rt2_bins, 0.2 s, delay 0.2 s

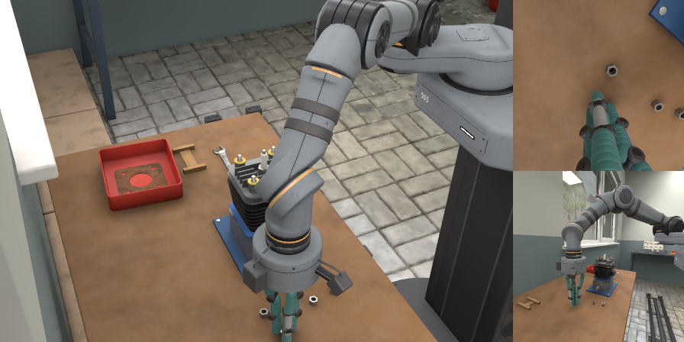R 563 234 16, -1 0 -100, -24 -97 1, 12. Base. Camera 863 844 852, -30 -74 -61, -92 38 0

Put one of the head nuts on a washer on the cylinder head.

0 127 127 147 128 128 133 254 128 128 128
